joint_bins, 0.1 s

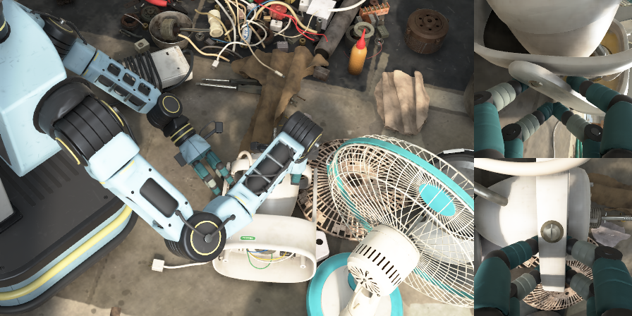R joints 10 46 -7 93 58 -88 -34, 466 -369 171, 13 20 -97, 73 65 23, 0, tips 18 -8 128, 19 6 128, -19 7 128, -19 -7 128. L joints 38 -13 -89 38 141 -25 54, 368 -268 88, 0 -91 -41, -29 -40 87, 34, tips 19 21 129, 19 -29 130, -19 -5 130, -19 5 130. Torso joints 65. Camera -311 -932 1629, 41 38 -83, 72 -70 4

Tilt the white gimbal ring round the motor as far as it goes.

127 129 129 129 129 128 128 1 128 128 128 128 128 128 128 128 128 128 128 128 128 129 128 130 128 129 129 43 128 128 128 128 128 128 128 128 128 128 128 128 128
